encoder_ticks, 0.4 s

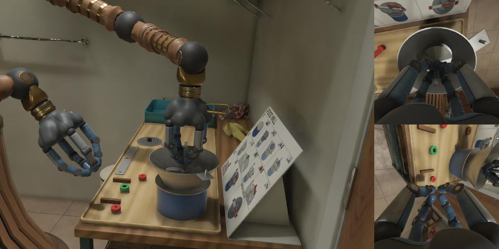R joints 79 51 -129 133 4 -73 102, 545 -167 935, 62 10 -78, 68 -56 46, 16, tips 0 -17 178, 18 0 179, 0 18 179, -17 1 179. L joints 2 69 -80 53 -113 85 6, 793 -82 966, 0 0 -100, 71 -70 0, 8, tips 0 13 177, 14 0 178, 0 -14 178, -14 0 178. Torso joints 484. Base. Camera 957 -901 1337, -19 93 -31, 97 22 6
2949,2630,584,3561,2098,1213,3212,16,0,-17,178,18,0,179,0,18,179,-17,1,179,2068,2829,1135,2653,766,3012,2118,8,0,13,177,14,0,178,0,-14,178,-14,0,178,484,0,0,2048

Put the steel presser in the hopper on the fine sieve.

2949,2630,584,3561,2098,1213,3212,16,0,-17,178,18,0,179,0,18,179,-18,0,180,2063,2822,1132,2641,762,2998,2112,0,0,6,173,1,0,170,0,-1,171,-1,0,170,484,0,0,2048
